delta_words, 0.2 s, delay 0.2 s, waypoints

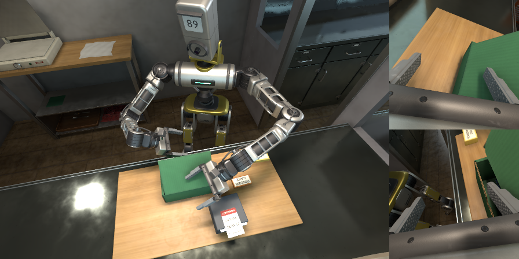R -85 681 472, 82 53 22, 21 9 -97, 109. L -28 671 249, -78 56 -29, -36 -2 93, 109. Base. Camera 1731, -3 78 63, 100 4 0

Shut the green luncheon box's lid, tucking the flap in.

R left 1 down 1 near 4 tipnear 1 open 1 L left 1 down 9 away 2 tipnear 1 tipright 1 open 1 B500500500
